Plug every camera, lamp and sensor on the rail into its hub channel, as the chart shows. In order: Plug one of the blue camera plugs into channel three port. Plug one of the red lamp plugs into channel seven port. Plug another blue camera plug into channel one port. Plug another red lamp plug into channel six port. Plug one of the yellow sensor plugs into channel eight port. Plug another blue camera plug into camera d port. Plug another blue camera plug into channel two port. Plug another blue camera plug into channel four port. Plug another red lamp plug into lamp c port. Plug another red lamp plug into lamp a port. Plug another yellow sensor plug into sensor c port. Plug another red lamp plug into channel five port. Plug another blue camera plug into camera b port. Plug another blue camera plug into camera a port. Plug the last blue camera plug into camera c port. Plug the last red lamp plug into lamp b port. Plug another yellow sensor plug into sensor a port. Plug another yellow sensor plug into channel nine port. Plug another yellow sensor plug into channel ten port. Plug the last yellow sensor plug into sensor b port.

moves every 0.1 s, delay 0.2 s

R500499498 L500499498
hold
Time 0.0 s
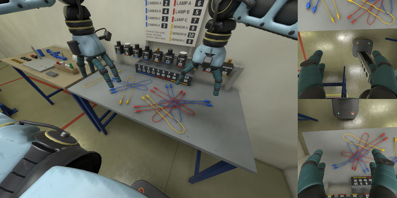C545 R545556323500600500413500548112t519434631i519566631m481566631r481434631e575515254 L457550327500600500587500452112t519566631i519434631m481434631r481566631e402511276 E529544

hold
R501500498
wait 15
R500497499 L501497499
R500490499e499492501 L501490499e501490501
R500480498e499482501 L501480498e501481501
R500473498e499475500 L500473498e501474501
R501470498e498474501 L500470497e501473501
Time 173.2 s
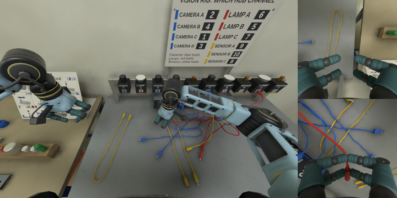C547 R522617316499600500436499423000t519495607i519505607m481511607r481489607e592576288 L429586301500600500400500501025t519521609i519479609m481479609r481521609e375553251 E500547

R476485513500519500500e477482517
R468480517500525500500e468478520
R465478520500528500500e464479519
R465478519501528500500
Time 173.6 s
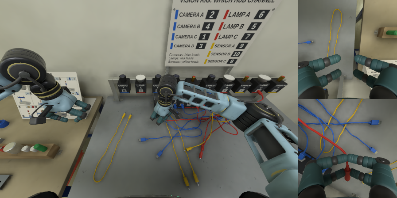C547 R514613320500600500422500438000t519495607i519505607m481511607r481489607e585571293 L429586302500600500400500501025t519521609i519479609m481479609r481521609e375553252 E500547

R472482515501523500500
R480487510501516500500
R489492505501509501500
hold
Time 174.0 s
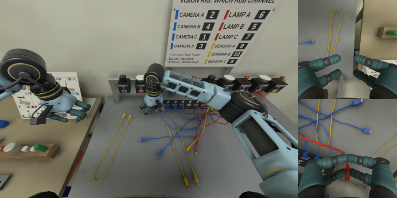C547 R504607326500600500407500463000t519495607i519505607m481511607r481489607e574566298 L429586301500600500400500501025t519521609i519479609m481479609r481521609e375553251 E500547

hold
hold
hold
hold
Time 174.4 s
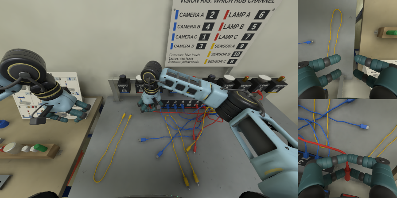C547 R503606327499600500406499466000t519495607i519505607m481511607r481489607e573566298 L429586301500600500400500501025t519521609i519479609m481479609r481521609e375553251 E500547

hold
hold
R499500500500501500500
R497500501500502500500
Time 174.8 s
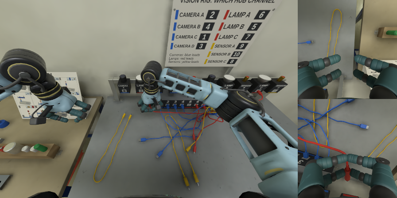C547 R503606327499600500406499466000t519495607i519505607m481511607r481489607e573566298 L429586301500600500400500501025t519521609i519479609m481479609r481521609e375553251 E500547

R496500502500503500500
R495499503500503500500
R495499503500503500500
R495499503500504500500
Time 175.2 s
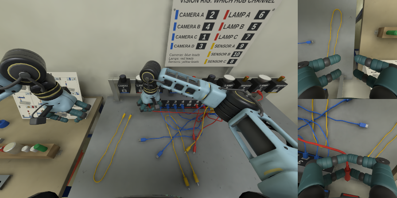C547 R502606328499600500405499469000t519495607i519505607m481511607r481489607e571566299 L429586301500600500400500501025t519521609i519479609m481479609r481521609e375553251 E500547

R495499503500504500500
R495500503500504500500
R495500503500503500500
R495500503501503500500
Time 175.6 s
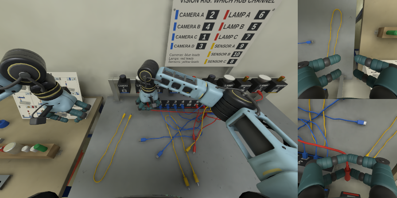C547 R500606330500600500404499474000t519495607i519505607m481511607r481489607e569565299 L429586301500600500400500501025t519521609i519479609m481479609r481521609e375553251 E500547

R495499503501503500500
R495499503500504500500
R495499503500504500500
R495499503500504500500
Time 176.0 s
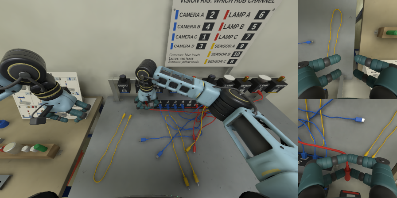C547 R498606332500600500403500478000t519495607i519505607m481511607r481489607e566565299 L429586301500600500400500501025t519521609i519479609m481479609r481521609e375553251 E500547

R495500503501503500500
R496500503501504500500
R496500503500504500500
R495499503500504500500
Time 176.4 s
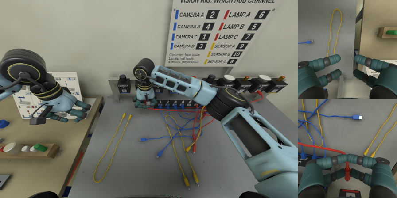C547 R496607333500600500402500482000t519495607i519505607m481511607r481489607e564564300 L429586301500600500400500501025t519521609i519479609m481479609r481521609e375553251 E500547

R495499503500503500500
R495499503501503500500
R496499503501504500500
R496499503500504500500
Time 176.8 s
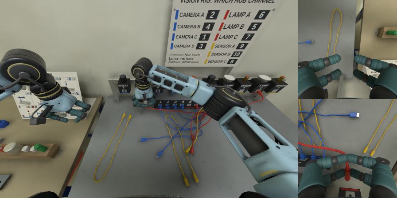C547 R494606335500600500401500487000t519495607i519505607m481511607r481489607e561564300 L429586301500600500400500501025t519521609i519479609m481479609r481521609e376553251 E500547

R496500504500504500500
R496500504500504500500
R495500503
R495499503500503501500
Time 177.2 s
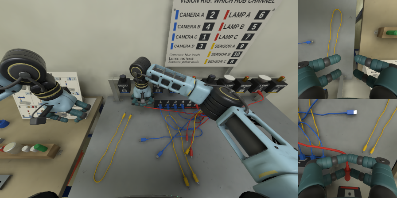C547 R492607336500600500400500491000t519495607i519505607m481511607r481489607e559564300 L429586301500600500400500501025t519521609i519479609m481479609r481521609e375553251 E500547

R496499503501504501500
R496499503501504500500
R496499502500503500500
R498499501500502500500
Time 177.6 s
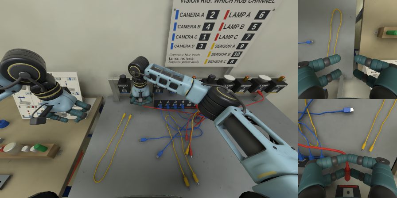C547 R490607338500600500400500496000t519495607i519505607m481511607r481489607e556563300 L429586301500600500400500501025t519521609i519479609m481479609r481521609e376553251 E500547

hold
hold
hold
hold
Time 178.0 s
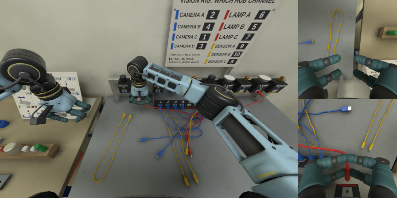C547 R490607339500600500400500497000t519495607i519505607m481511607r481489607e555563300 L429586301500600500400500501025t519521609i519479609m481479609r481521609e376553251 E500547

hold
hold
hold
hold
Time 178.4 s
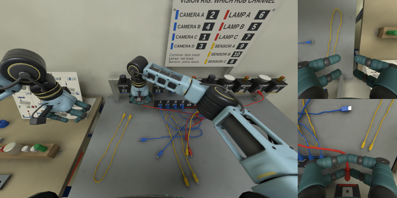C547 R490607339500600500400500497000t519495607i519505607m481511607r481489607e555563300 L429586301500600500400500501025t519521609i519479609m481479609r481521609e376553251 E500547

R500497506
R500495513
R500495516
R500497514
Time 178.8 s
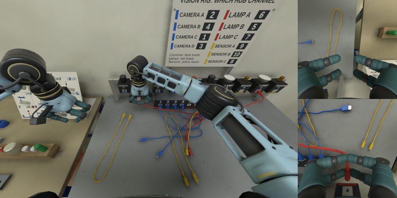C547 R490606341500600500400500497000t519495607i519505607m481511607r481489607e554562300 L429586301500600500400500501025t519521609i519479609m481479609r481521609e375553251 E500547

R501498510
R501499508
R501499507
R501499507
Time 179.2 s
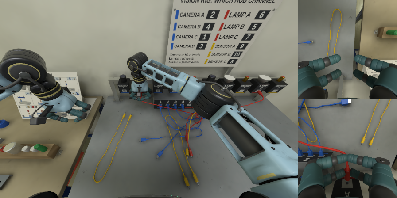C547 R490605345500600500400500497000t519495607i519505607m481511607r481489607e551560300 L429586301500600500400500501025t519521609i519479609m481479609r481521609e376553251 E500547

hold
hold
hold
hold
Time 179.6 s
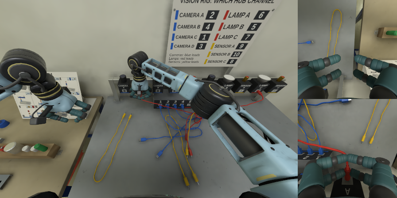C547 R490605348499600500400499497000t519495607i519505607m481511607r481489607e549560300 L429586302500600500400500501025t519521609i519479609m481479609r481521609e376553252 E500547

R501500503
R501500505
R501500508
R501500509
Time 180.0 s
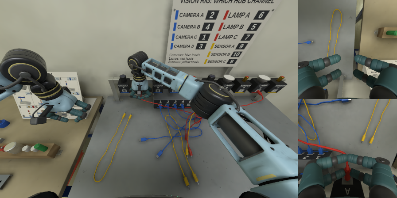C547 R489605348499600500400499497000t519495607i519505607m481511607r481489607e549560300 L429586302500600500400500501025t519521609i519479609m481479609r481521609e376553252 E500547

R501500509
hold
hold
hold
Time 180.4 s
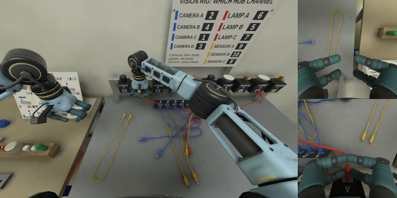C547 R489605350500600500400500497000t519495607i519505607m481511607r481489607e547559300 L429586302500600500400500501025t519521609i519479609m481479609r481521609e376553253 E500547

hold
R501500501i500485486r500517486
R501498498t500505495i500491491m500488491r500512491
R502490491t500494500i500504498m500500498r500500498
R504480483499496499500t500486501i500514501m500508501r500492501
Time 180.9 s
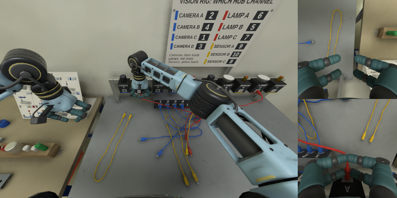C547 R489605350499600501400499497000t519495607i519505607m481511607r481489607e548559300 L429586302500600500400500501025t519521609i519479609m481479609r481521609e375553253 E500547

R513475471500484499500t500485502i500516502m500509501r500491501
R523477463500470500500t500489501i500513502m500509502
R532487464499460500500t500496501i500506501m500504501e547495501
R536497469498455499500e545498498
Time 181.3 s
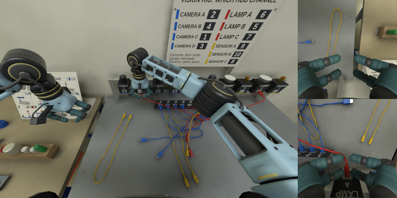C547 R492599342500600501401500486020t519481609i519517608m481518608r481482608e558558300 L429586301500600500400500501025t519521609i519479609m481479609r481521609e376553251 E500547

R537504473498453499500
R536506473498452499500
R535506472499452499500
R535506471499453499500
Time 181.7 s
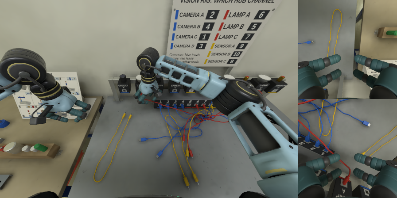C547 R503598332500600501423500437026t519479609i519521609m481520609r481479609e573558299 L429586301500600500400500501025t519521609i519479609m481479609r481521609e375553251 E500547

R536506471499453499500
R536507472499453499500
R536508473498452499500
R536509473498452499500
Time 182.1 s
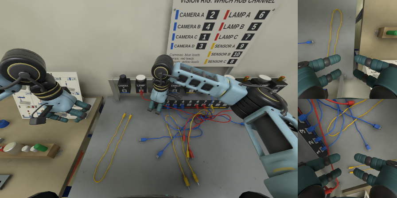C547 R515600323500600502470501404026t519479609i519521609m481520609r481479609e588560294 L429586301500600500400500501025t519521609i519479609m481479609r481521609e375553251 E500547

R536510472499453499500
R536512472499453499500
R536513472499453499500
R535513472499452499500
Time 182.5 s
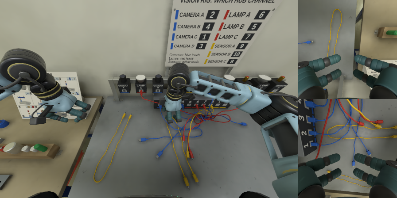C547 R527603313500600501528501404026t519479609i519521609m481520609r481479609e600562287 L429586301500600500400500501025t519521609i519479609m481479609r481521609e375553251 E500547

R535517472499452500500
R535521473499453500500
R535532473499453499500
R534541473500454499500
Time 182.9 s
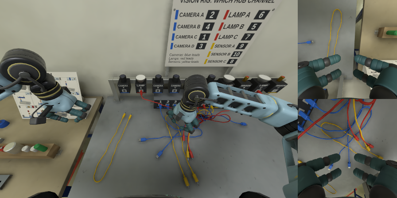C547 R540609304499600501577501436026t519479609i519521609m481520609r481479609e612564275 L429586302500600500400500501025t519521609i519479609m481479609r481521609e375553252 E500547

R532547475500457499500
R528547478499463500500
R519539484499475500500
R510527491500486500500
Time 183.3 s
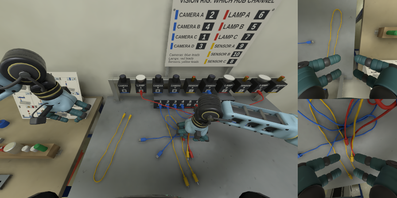C547 R551624295500600501599500486026t519479609i519521609m481520609r481479609e621566261 L429586302500600500400500501025t519521609i519479609m481479609r481521609e375553252 E500547

R503515496
R501507499
hold
hold
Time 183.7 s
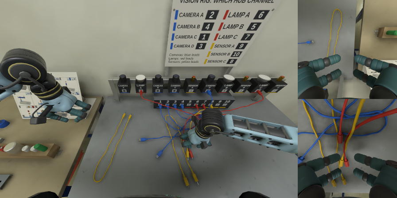C547 R555633292500600500600500504026t519479609i519521609m481520609r481479609e622567257 L429586302500600500400500501025t519521609i519479609m481479609r481521609e375553252 E500547

hold
R500501495500499500500t500505500i500495500m500495500r500505500
R500503491500498500500
R501505485500497500500t500505500i500495500m500495500
R502507481500496500500t500505500i500495500m500495500r500505500
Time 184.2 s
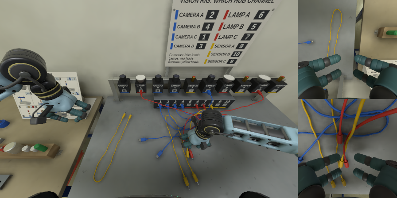C547 R555634292500600500600500504022t519481609i519519609m481518609r481481609e622567257 L429586302500600500400500501025t519521609i519479609m481479609r481521609e375553252 E500547

R503508479500495499500t500505500i500495500m500495500r500505500
R502507484499495500500t500505500i500495500m500495500r500505500
R501504491499497500500t500505500i500495500m500495500r500505500
Rt500505500i500495500m500495500r500505500
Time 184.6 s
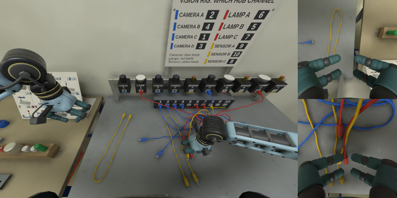C547 R556636285500600500600500510009t519488609i519513609m481513609r481487609e624567254 L429586302500600500400500501025t519521609i519479609m481479609r481521609e375553252 E500547

Rt500505500i500495500m500495500r500505500
R500500499t500505500i500495500m500495500r500505500
Rt500501500i500499500m500499500r500501500
R501500499t500502498i500497498m500497498r500503498
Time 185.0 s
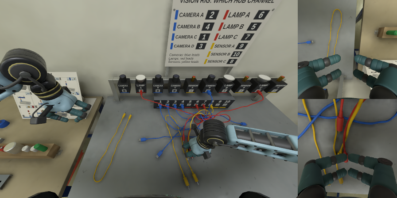C547 R556637284500600499599500511000t519493609i519508609m481507609r481492609e624567253 L429586302500600500400500501025t519521609i519479609m481479609r481521609e375553252 E500547

R504500500500496500500t500502498m500497498r500503498
R509500501500491500500
R515501502500485500500
R520501503500481500500t500502499
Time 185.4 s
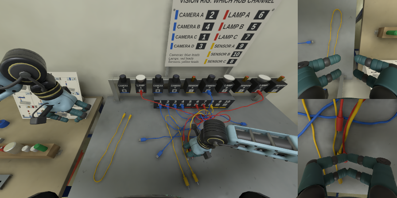C547 R557637284500600499599500516000t519494609i519507609m481506609r481493609e624566252 L429586302500600500400500501025t519521609i519479609m481479609r481521609e375553252 E500547

R522501504500478500500
R523500504500477500500
R522500504500478500500r500502499
R520501504500481500500t500501499m500498499
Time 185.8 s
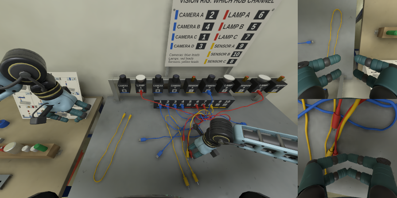C547 R564638286500600499592500540000t519495609i519507609m481506609r481493609e626563246 L429586302500600500400500501025t519521609i519479609m481479609r481521609e375553252 E500547

R515501503500485500500
R510501502501490500500
hold
R502500499500498499500i500498499
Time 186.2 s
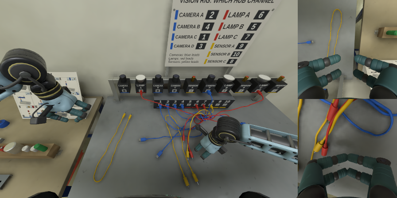C547 R570638287500600499582500558000t519494609i519507609m481506609r481493609e627560242 L429586302500600500400500501025t519521609i519479609m481479609r481521609e375553252 E500547

hold
Rt500501499
hold
R500498499m500499499r500501499
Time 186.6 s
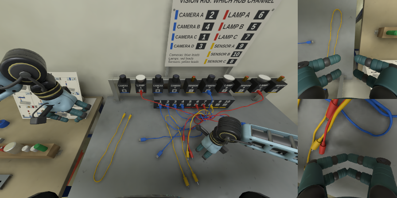C547 R571638287501600499581500559000t519494609i519507609m481506609r481493609e627560242 L429586302500600500400500501025t519521609i519479609m481479609r481521609e375553252 E500547

R500492499t500497499i500503499m500503499r500497499
R498485500t500489500i500510500m500510500r500490500
R490484504501498501500t500488500i500514500m500514500r500487500
R483488509501496501500t500488500r500488500
R482495509500496501500t500493500r500493500
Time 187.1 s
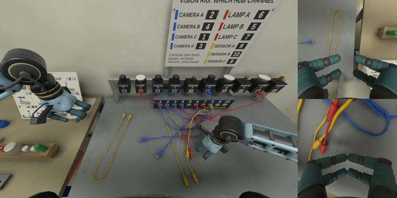C547 R570635288501600500581500559008t519488609i519512609m481511609r481488609e627560242 L429586302500600500400500501025t519521609i519479609m481479609r481521609e375553252 E500547

R486499507500497501500
R492501504
Rt500501500i500499500
Rt500501500i500499500
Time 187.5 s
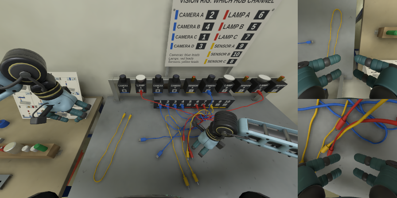C547 R565633291500600500578500563026t519479609i519521609m481520609r481479609e626562248 L429586302500600500400500501025t519521609i519479609m481479609r481521609e375553252 E500547

Rr500501500
hold
hold
B500497500
